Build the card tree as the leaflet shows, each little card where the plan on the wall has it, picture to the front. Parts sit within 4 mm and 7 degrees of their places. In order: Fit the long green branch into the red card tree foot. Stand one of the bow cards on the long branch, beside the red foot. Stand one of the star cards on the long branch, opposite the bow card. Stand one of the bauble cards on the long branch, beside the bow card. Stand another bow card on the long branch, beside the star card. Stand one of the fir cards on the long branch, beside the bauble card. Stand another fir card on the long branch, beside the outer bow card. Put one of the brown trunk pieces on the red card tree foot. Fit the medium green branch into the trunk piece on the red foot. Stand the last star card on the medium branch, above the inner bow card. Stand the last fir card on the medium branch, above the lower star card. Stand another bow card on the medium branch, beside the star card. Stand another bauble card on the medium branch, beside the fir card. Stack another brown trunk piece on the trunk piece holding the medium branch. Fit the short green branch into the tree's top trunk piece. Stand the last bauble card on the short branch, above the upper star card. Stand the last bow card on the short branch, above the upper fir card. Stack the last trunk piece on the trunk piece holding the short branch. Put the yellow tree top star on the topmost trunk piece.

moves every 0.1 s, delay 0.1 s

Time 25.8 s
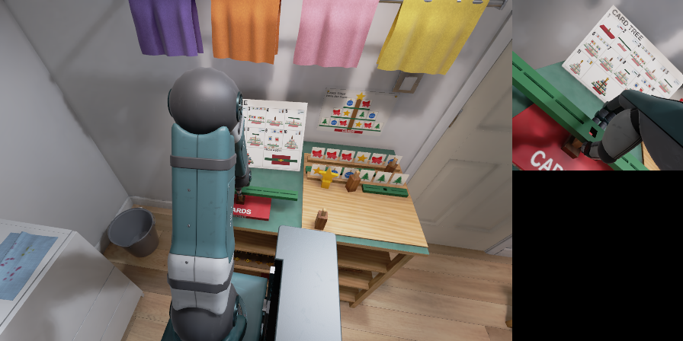C547 R483675394497600502515499599029t515522624i521566625m504566625e480544326 E420547

hold
R500500500
R500501500
R500502500
R500502500
R500503500499500500500
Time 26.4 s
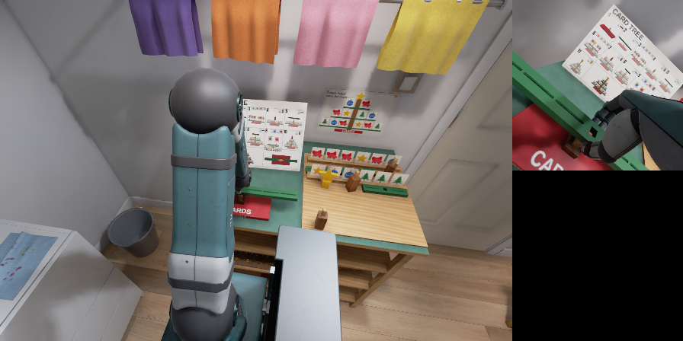C547 R483676394497600502515499599029t515522624i521566625m504566625e480544327 E420547

R500504500
R500505500i500488497m501493497
R500506500
R500499500
hold
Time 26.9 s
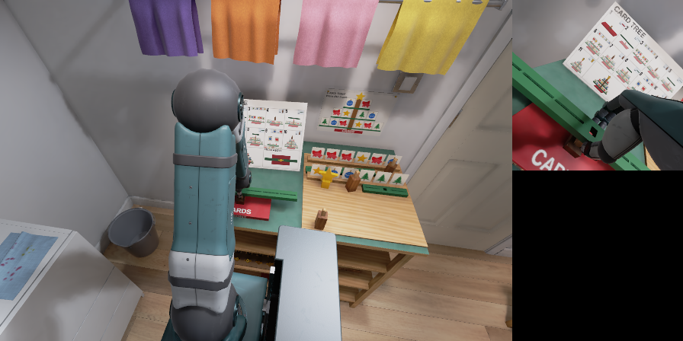C547 R483678395497600501515499599029t515523624i521566625m504566625e480546328 E420547

hold
hold
hold
R500500500
hold
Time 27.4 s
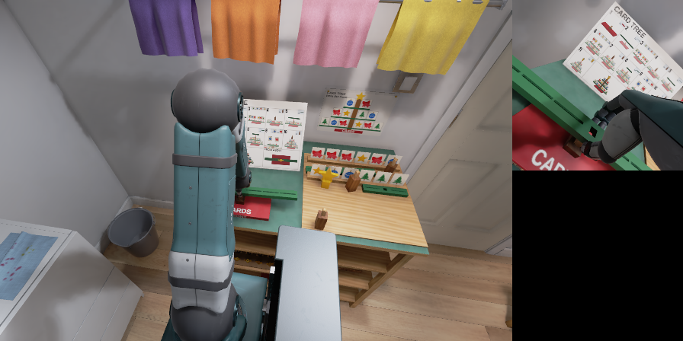C547 R483677395497600501515500599029t515522624i521566625m505567625e480545328 E420547

R500496500
R500490500
R500490500
hold
R500500500
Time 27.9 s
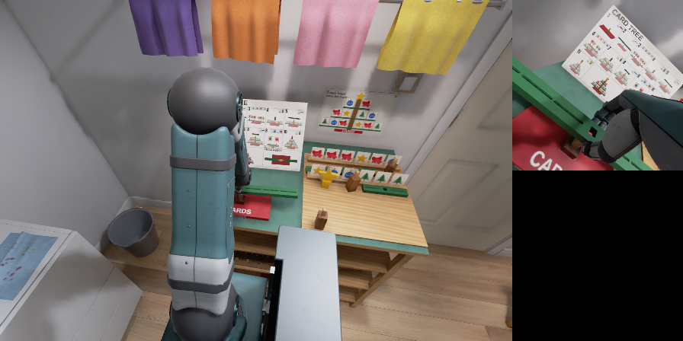C547 R483675395497600501515499599029t515523624i521566625m505567625e480544326 E420547

R500502500
Rt503519495
hold
R500500500
hold
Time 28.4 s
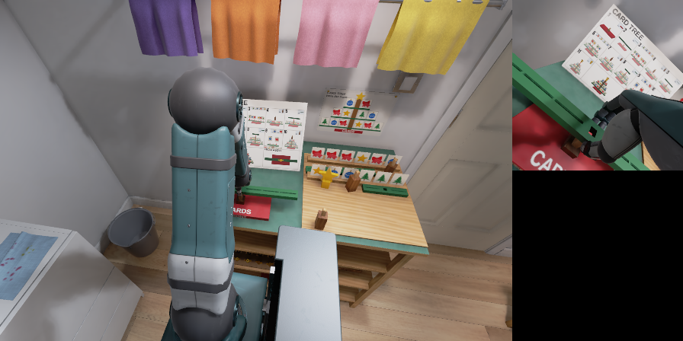C547 R483675394497600501515500599029t516522624i521566625m505566625e480544326 E420547

hold
R500500500
R500502499501501500500
R499503499
R499503499501501500500
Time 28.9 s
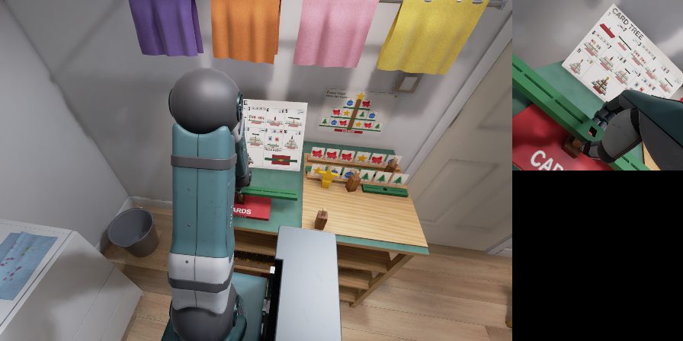C547 R483676394497600501515499599029t516523624i521566625m505566625e480544326 E420547

R500503499
R500504499501500500500
R500505499
R500506500
R500500500
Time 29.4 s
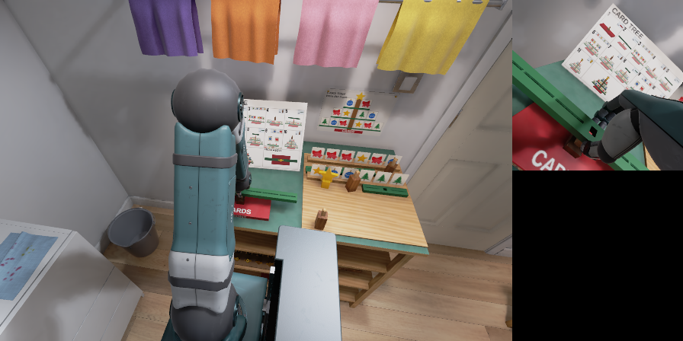C547 R483678394497600503515497599029t516523624i521566625m505566625e480545328 E420547

hold
hold
hold
hold
hold
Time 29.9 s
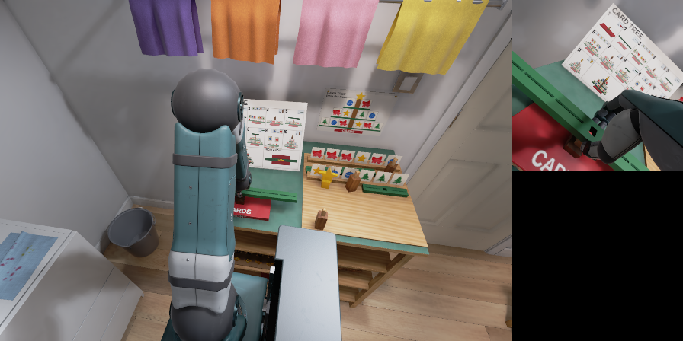C547 R483678394497600503515498599029t516523624i521566625m505566624e480545328 E420547

R500499500
R500494500
R500489499
R500490499
Rt500519495m500493498
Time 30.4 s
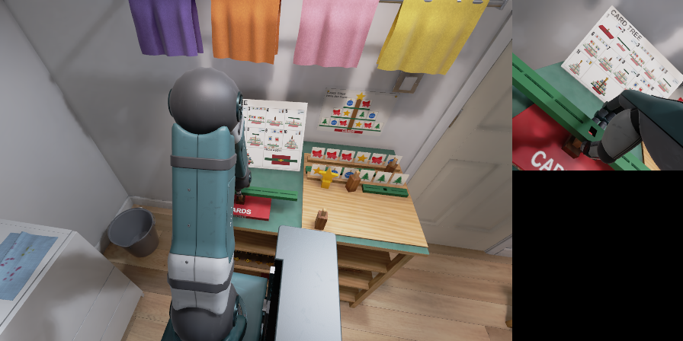C547 R483676394497600503515498599029t516523624i521566625m505566624e480544326 E420547

R500501501
R500503501
hold
hold
hold
